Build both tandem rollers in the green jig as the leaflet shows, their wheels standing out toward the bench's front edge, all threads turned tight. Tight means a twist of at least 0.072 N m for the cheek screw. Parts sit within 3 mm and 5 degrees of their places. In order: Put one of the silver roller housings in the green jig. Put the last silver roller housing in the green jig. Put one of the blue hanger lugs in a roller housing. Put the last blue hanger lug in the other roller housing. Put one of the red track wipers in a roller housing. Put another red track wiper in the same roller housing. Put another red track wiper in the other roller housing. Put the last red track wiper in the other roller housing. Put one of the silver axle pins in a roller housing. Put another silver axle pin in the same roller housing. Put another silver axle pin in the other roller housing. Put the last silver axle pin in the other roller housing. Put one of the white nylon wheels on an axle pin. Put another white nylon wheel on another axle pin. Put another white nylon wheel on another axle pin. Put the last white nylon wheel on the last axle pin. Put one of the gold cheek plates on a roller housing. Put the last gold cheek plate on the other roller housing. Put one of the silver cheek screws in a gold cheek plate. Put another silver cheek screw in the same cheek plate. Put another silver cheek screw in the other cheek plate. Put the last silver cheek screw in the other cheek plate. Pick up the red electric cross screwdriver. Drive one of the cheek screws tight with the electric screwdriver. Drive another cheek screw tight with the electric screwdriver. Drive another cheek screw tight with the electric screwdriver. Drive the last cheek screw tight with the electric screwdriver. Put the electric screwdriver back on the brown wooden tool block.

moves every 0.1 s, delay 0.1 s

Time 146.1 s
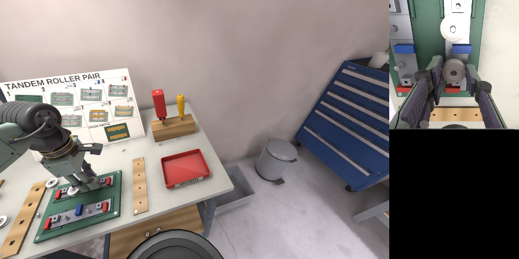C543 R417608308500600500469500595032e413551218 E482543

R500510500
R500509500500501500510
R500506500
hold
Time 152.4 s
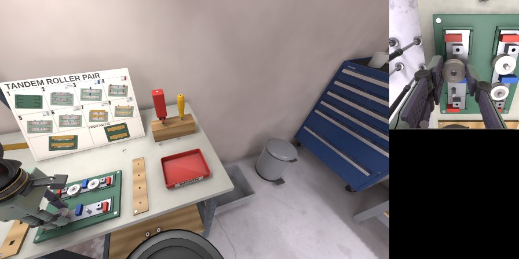C543 R410605284500600500470500595032e424554195 E482543

R500510500
R501510500
R501510500
R500509500500500500510
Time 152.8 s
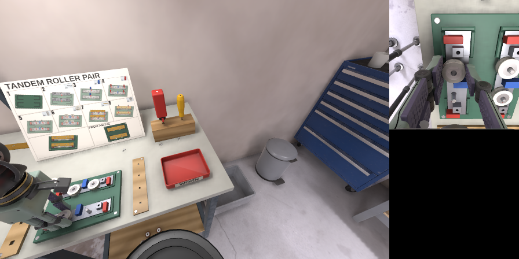C543 R410609284500600500470500595032e423556195 E482543

R500506500
R500502500
hold
hold
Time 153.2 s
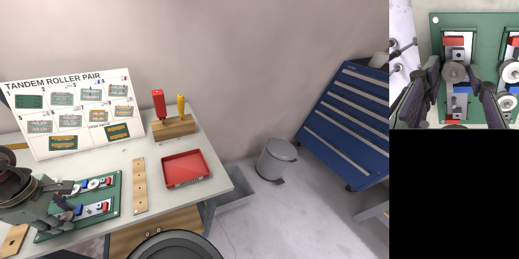C543 R410612284500600500470500595042e423557195 E482543

hold
R498489501500503500500
R496479503500509500500e499492505
R492481507500522500500e495496508
R487490511500534500500e489506513
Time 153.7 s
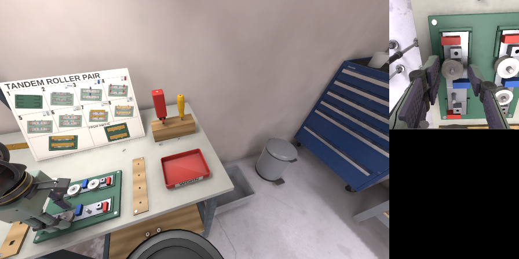C543 R409607284500600500475500597042e423556195 E482543

R483497514500543500500e484515519
R481499516500549500503e484515520
R481500517500551500500e489500519
R480500516500551501500e491497518
